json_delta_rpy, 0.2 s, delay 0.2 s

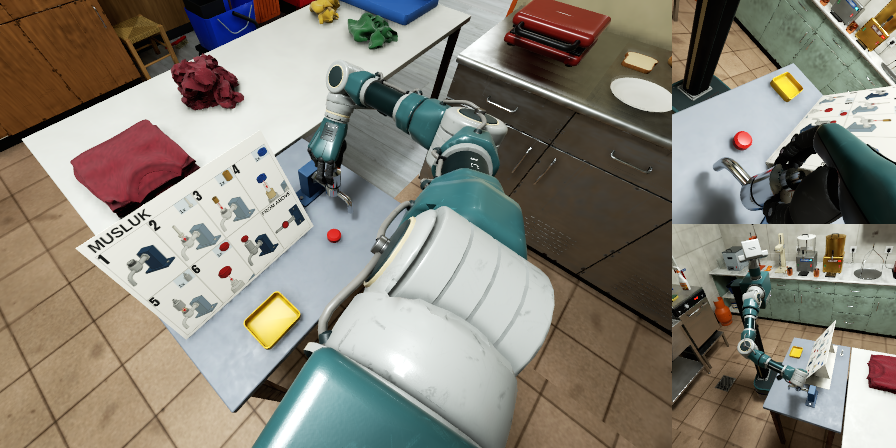R 382 -502 149, 0 -1 -100, -10 99 -1, 34, tips 16 21 124, 23 70 125, 6 69 125, -10 43 56, -22 41 51. Base. Head -57 57. Camera 91 -66 728, 29 -45 -84, -84 -54 0

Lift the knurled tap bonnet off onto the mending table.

{"arm": {"position": {"x": -0.1, "y": -0.3, "z": 1.5}, "rotation": {"roll": 0.3, "pitch": -0.2, "yaw": 7.3}, "grip": 0.19}}
